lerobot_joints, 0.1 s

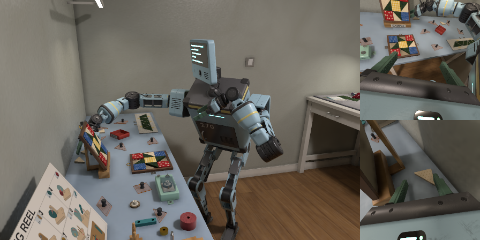R joints -45 118 64 65 -33 31 -56, 722 -486 40, 74 37 -56, 44 -90 -1, 65. L joints 108 28 -34 136 -97 85 29, 391 18 249, 27 -80 -54, -94 -34 3, 110. Torso joints 254. Base. Camera 1530 599 637, -81 -49 -31, -52 85 0
{"right_j1.pos": -44.8, "right_j2.pos": 117.7, "right_j3.pos": 64.5, "right_j4.pos": 64.7, "right_j5.pos": -33.3, "right_j6.pos": 31.3, "right_j7.pos": -55.5, "right_grip.pos": 59, "left_j1.pos": 107.8, "left_j2.pos": 27.5, "left_j3.pos": -33.5, "left_j4.pos": 136.2, "left_j5.pos": -96.5, "left_j6.pos": 84.9, "left_j7.pos": 29.5, "left_grip.pos": 100, "t1.pos": 254.3, "forward.pos": 0.0, "left.pos": 0.0, "turn_left.pos": 0.0}

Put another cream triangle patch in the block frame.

{"right_j1.pos": -46.7, "right_j2.pos": 121.2, "right_j3.pos": 65.7, "right_j4.pos": 60.1, "right_j5.pos": -31.6, "right_j6.pos": 32.3, "right_j7.pos": -57.1, "right_grip.pos": 59, "left_j1.pos": 107.8, "left_j2.pos": 27.5, "left_j3.pos": -33.5, "left_j4.pos": 136.2, "left_j5.pos": -96.5, "left_j6.pos": 84.9, "left_j7.pos": 29.5, "left_grip.pos": 100, "t1.pos": 254.3, "forward.pos": 0.1, "left.pos": 0.2, "turn_left.pos": 0.0}
